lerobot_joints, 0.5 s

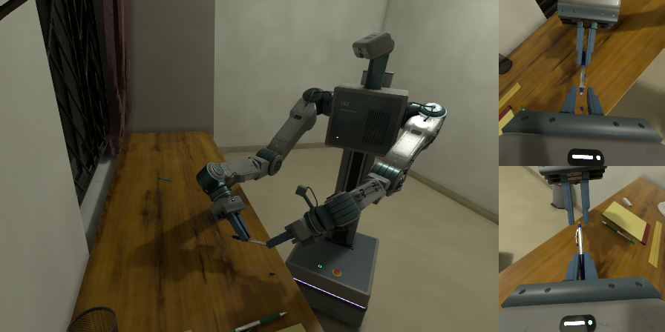R joints 57 9 46 56 -88 83, 830 -188 824, 26 76 -60, 94 -6 33, 9. L joints 64 -15 34 36 -76 90, 830 -100 839, 19 -72 -67, -94 5 -33, 19. Torso joints 594. Camera 1425 105 1338, -82 -40 -40, -47 88 6
{"right_j1.pos": 56.8, "right_j2.pos": 8.9, "right_j3.pos": 46.4, "right_j4.pos": 56.4, "right_j5.pos": -88.1, "right_j6.pos": 83.4, "right_grip.pos": 8, "left_j1.pos": 64.5, "left_j2.pos": -15.3, "left_j3.pos": 34.2, "left_j4.pos": 36.2, "left_j5.pos": -76.2, "left_j6.pos": 89.6, "left_grip.pos": 17, "t1.pos": 594.4}

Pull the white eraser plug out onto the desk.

{"right_j1.pos": 56.8, "right_j2.pos": 8.9, "right_j3.pos": 46.4, "right_j4.pos": 56.3, "right_j5.pos": -88.2, "right_j6.pos": 83.4, "right_grip.pos": 0, "left_j1.pos": 64.1, "left_j2.pos": -15.3, "left_j3.pos": 34.9, "left_j4.pos": 36.1, "left_j5.pos": -76.2, "left_j6.pos": 89.4, "left_grip.pos": 3, "t1.pos": 594.4}
